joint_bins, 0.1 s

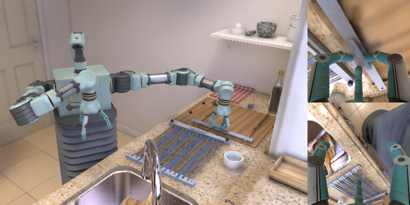R joints 99 15 -70 120 -118 132 99, 334 -18 442, 0 0 -100, -80 60 0, 142, tips 0 -82 147, 71 41 147, -71 41 147. L joints 91 90 -92 65 -123 108 61, 315 724 288, 1 -2 -100, -50 86 -2, 28, tips 0 22 133, 19 -11 132, -19 -11 132. Torso joints 368. Base. Camera 1530 -233 1128, -83 36 -42, 39 92 2

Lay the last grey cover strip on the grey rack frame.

128 128 128 128 128 128 128 255 128 128 128 128 128 128 128 128 128 126 128 127 127 131 125 127 51 128 128 128 128 128 128 128 128 128 128 128 128 128
